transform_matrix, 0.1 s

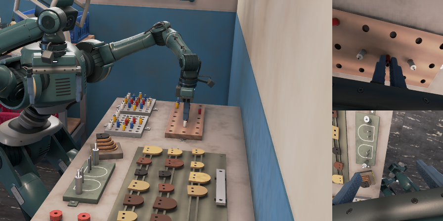R 397 -398 247, 0 0 -100, -71 -71 0, 110. L 515 184 44, -1 0 -100, 38 -93 0, 10. Base. Camera 1211 -1290 640, -44 83 -33, 88 48 4
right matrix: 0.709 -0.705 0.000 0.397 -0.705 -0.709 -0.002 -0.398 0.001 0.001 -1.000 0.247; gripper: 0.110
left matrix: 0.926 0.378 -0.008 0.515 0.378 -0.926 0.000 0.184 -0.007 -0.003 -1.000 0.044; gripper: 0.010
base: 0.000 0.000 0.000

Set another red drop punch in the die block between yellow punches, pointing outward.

left matrix: 0.926 0.377 -0.007 0.515 0.377 -0.926 0.000 0.184 -0.007 -0.003 -1.000 0.049; gripper: 0.007
